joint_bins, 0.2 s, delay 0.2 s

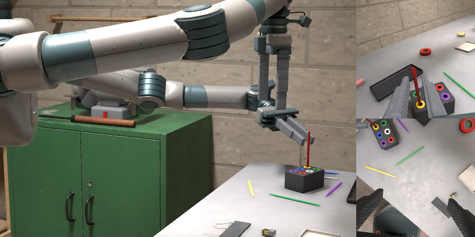R joints 100 19 -83 69 -85 103 -128, 714 -111 280, 0 0 -100, 0 -100 0, 128. L joints 68 19 -55 38 123 -59 102, 885 77 131, 33 -88 -34, -94 -35 0, 24. Torso joints 717. Camera 243 -1498 510, 16 97 -19, 99 -17 0

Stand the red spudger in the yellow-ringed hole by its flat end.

128 128 128 128 128 128 128 255 126 136 129 139 128 127 133 111 128
